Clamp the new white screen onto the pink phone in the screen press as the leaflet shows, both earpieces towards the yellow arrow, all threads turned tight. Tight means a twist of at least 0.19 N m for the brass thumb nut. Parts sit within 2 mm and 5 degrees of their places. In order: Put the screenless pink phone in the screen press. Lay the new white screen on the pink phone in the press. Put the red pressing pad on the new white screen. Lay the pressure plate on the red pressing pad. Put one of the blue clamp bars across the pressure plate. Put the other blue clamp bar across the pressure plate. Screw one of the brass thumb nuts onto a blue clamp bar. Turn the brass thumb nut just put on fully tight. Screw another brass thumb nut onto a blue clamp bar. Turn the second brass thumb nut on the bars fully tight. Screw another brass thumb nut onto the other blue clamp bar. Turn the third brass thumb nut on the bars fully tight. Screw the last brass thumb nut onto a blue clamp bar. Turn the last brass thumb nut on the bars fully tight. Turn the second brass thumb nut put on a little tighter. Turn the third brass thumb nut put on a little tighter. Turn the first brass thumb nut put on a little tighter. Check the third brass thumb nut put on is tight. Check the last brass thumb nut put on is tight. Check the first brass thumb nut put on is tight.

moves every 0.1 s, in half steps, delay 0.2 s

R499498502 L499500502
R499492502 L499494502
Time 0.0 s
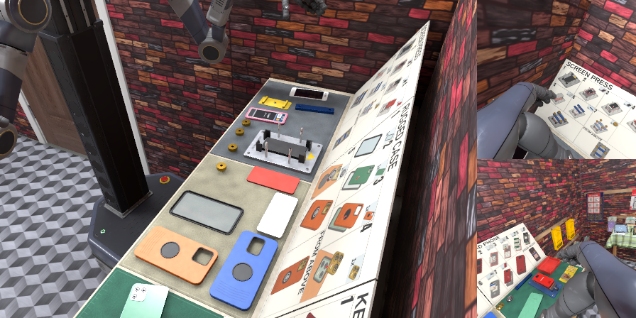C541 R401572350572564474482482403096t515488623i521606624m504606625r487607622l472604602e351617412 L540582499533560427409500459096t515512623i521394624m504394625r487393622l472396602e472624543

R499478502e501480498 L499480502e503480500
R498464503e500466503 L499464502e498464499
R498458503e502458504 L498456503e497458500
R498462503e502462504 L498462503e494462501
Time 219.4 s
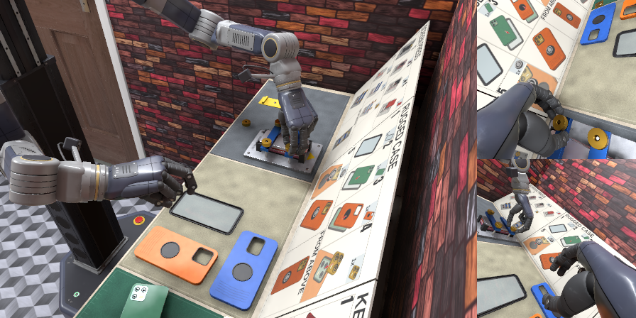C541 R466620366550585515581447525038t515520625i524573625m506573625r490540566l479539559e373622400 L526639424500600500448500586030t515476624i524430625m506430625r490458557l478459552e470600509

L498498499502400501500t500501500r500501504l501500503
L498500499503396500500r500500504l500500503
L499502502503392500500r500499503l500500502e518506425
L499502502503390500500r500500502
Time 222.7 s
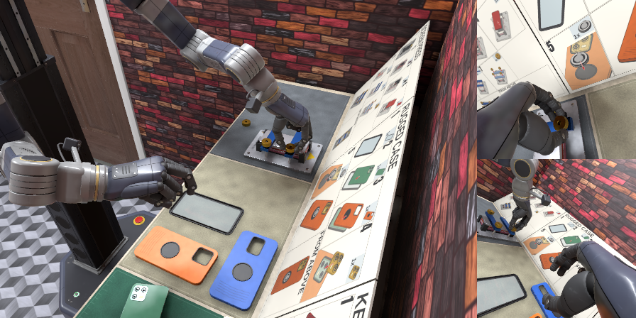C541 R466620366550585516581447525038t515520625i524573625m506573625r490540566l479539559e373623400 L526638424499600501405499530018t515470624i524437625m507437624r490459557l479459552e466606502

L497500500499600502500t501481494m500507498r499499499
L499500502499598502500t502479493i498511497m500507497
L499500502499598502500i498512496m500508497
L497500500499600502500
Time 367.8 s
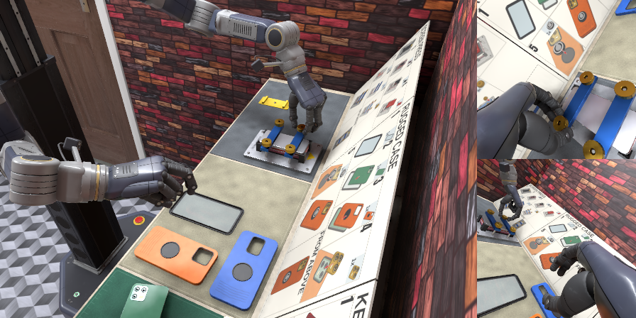C541 R466620367550585515581447525038t515520625i524573625m506573625r490540566l479539559e373622400 L537639445500600500442500582028t522475624i522432626m505433625r490460560l478460554e468593522

Lt496501500r500500504
Lr500500502l500500502
Lm500500501r500500502
Lt499500500r500500502l500500502
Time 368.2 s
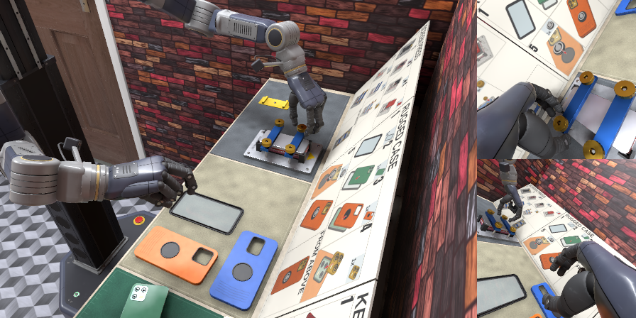C541 R466620367550585515581447525038t515520625i524573625m506573625r490540566l479539559e373622400 L537639445500600500442500582037t516479624i523427626m506427625r490460564l479461558e468593522

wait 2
L497474500l500500501
L492452497500494500500
L471454485500474500500
L451470473502452501500
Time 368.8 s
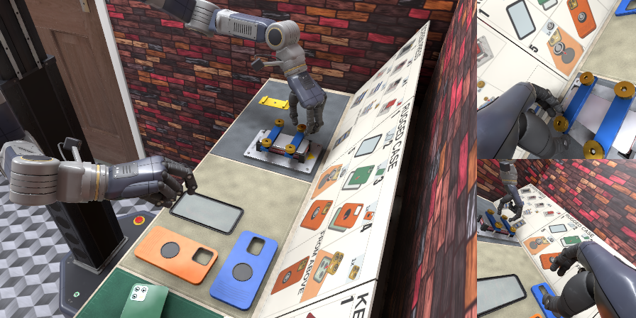C541 R466620367550585515581447525038t515520625i524573625m506573625r490540566l479539559e373622400 L536636445500600500442500581037t515479624i523428626m506427626r490460566l478461559e469592522

L449482472500442500500
L457492475500440500500
L463498476500438500500e500528461
L464498478500438500500e508524454
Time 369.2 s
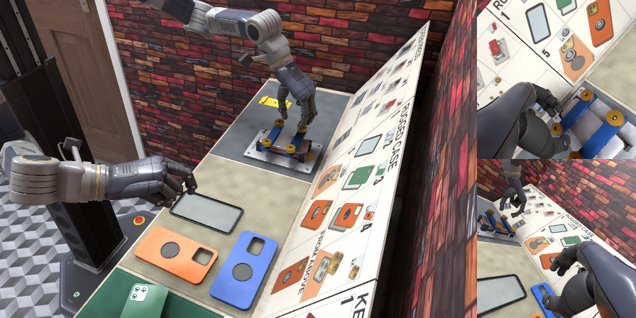C541 R466620367550585515581447525038t515520625i524573625m506573625r490540566l479539559e373622400 L527630440500600500417500556037t515479624i523428626m506427626r490460566l478461559e466598519

L462500478500438500500e512524445
L458504476500440500500e512522438
L453516472502442501500e508522432
L451528473502448501500e501520435
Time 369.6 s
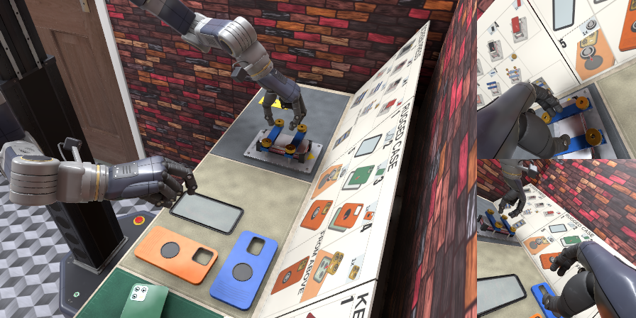C541 R466620366550585515581447525038t515520625i524573625m506573625r490540566l479539559e373623400 L520630435500600499401500513037t515479624i523428626m506427626r490460566l478461559e467603508

L467540482502470501500e493518461
L487542494500490500500e488514489
L497528500
hold
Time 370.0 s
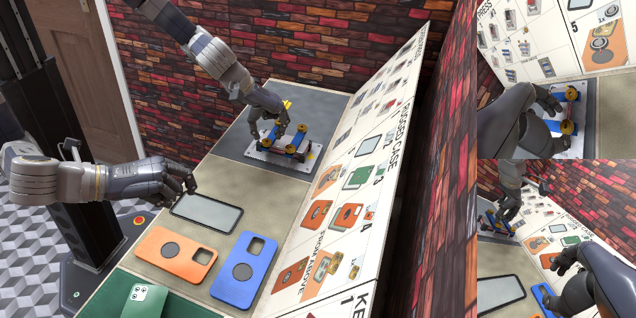C541 R466620366550585516581447525038t515520625i524573625m506573625r490540566l479539559e373623400 L512637430500600500402500483037t515479624i523428626m506427626r490460566l478461559e466607500

hold
hold
hold
hold
L499498502
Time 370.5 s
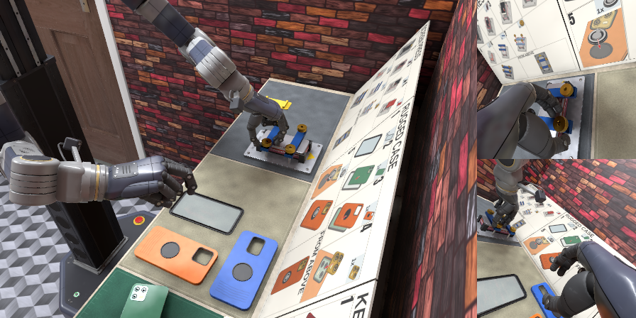C541 R466620366550585515581447525038t515520625i524573625m506573625r490540566l479539559e373623400 L512639430500600500402500483037t515479624i523428626m506427626r490460566l478461559e465608500

L500498503
hold
hold
hold
Lt500496500i501506500m500506500
